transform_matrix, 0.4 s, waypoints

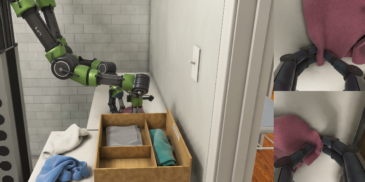R 579 -211 20, -2 13 -99, 17 -98 -14, 17, tips 0 -21 146, 12 14 147, -12 13 147. L 488 -124 19, 2 -3 -100, 62 -78 3, 12, tips 0 17 145, 12 -13 147, -12 -11 147. Base. Camera 494 -1484 602, 7 94 -32, 100 -7 1
right matrix: 0.984 0.175 -0.024 0.579 0.176 -0.975 0.135 -0.211 0.000 -0.137 -0.991 0.020; gripper: 0.017; thumb: 0.000 -0.021 0.146; index: 0.012 0.014 0.147; middle: -0.012 0.013 0.147
left matrix: 0.783 0.622 0.020 0.488 0.623 -0.782 -0.026 -0.124 -0.001 0.032 -0.999 0.019; gripper: 0.012; thumb: 0.000 0.017 0.145; index: 0.012 -0.013 0.147; middle: -0.012 -0.011 0.147
base: 0.000 0.000 0.000

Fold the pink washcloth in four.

right matrix: 0.985 0.171 -0.025 0.578 0.172 -0.978 0.120 -0.207 -0.004 -0.122 -0.992 0.018; gripper: 0.009; thumb: 0.000 -0.022 0.146; index: 0.012 0.004 0.147; middle: -0.012 0.004 0.147
left matrix: 0.783 0.622 0.013 0.491 0.623 -0.782 -0.020 -0.128 -0.003 0.024 -1.000 0.016; gripper: 0.004; thumb: 0.000 0.018 0.146; index: 0.012 -0.004 0.147; middle: -0.012 -0.003 0.146
